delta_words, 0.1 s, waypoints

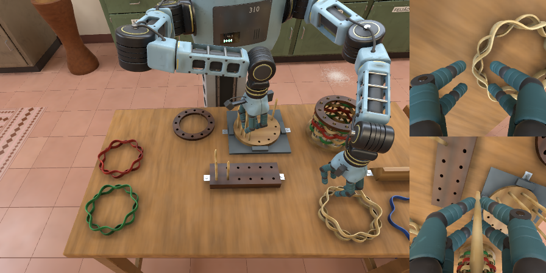R 119 563 517, 0 100 0, -31 0 95, 3, tips 19 -9 132, 19 10 132, -19 6 130, -19 -6 130. L 363 665 361, 0 100 0, 50 0 -87, 31, tips 19 24 131, 19 -23 131, -19 -23 131, -19 23 131. Base. Camera 742, -4 76 65, 100 5 0

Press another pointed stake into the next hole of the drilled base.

R right 46 down 3 away 37 cw 13 close 3t500510496i500485494m500490495r500510495 L right 0 tipaway 0 close 1t500500500i500500500m500500500r500500500 B501500500
